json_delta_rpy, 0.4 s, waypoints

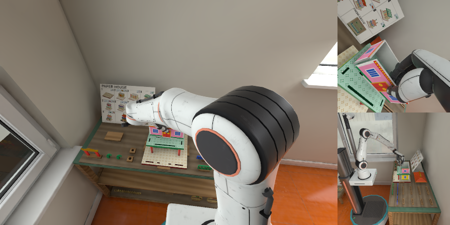R 530 234 993, -1 -43 -90, 100 1 -1, 1, tips 21 57 177, 34 79 178, 9 78 178, -14 60 80, -31 60 72. Base. Camera 23 168 1615, 71 8 -70, 11 -99 0

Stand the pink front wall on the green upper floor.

{"arm": {"position": {"x": 1.7, "y": 6.0, "z": -2.3}, "rotation": {"roll": 0.3, "pitch": -0.3, "yaw": 0.2}, "thumb": {"thumb_x": 1.9, "thumb_y": 19.2, "thumb_z": -6.7}, "index": {"index_x": -1.8, "index_y": -8.5, "index_z": -3.1}, "middle": {"middle_x": -0.7, "middle_y": -9.5, "middle_z": -4.1}, "ring": {"ring_x": -0.3, "ring_y": 0.4, "ring_z": -0.4}, "little": {"little_x": 0.5, "little_y": -0.1, "little_z": 0.0}}}
